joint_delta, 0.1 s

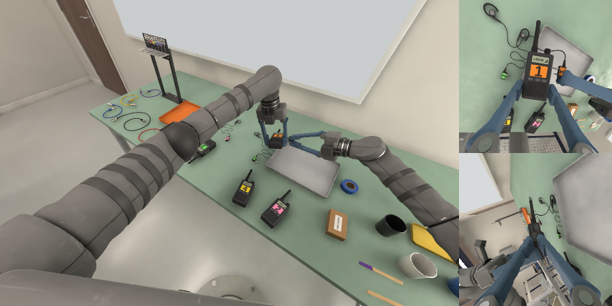R joints 34 49 -38 89 -81 50 -154, 639 -193 133, 48 81 -34, -32 -20 -93, 8. L joints 73 -7 -58 46 103 -111 67, 626 -121 134, -5 -29 -96, -26 -92 29, 54. Camera 98 9 625, 67 8 -74, 11 -99 0

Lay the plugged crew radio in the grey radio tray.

R502494495500494494507492 L499500503500501502493490
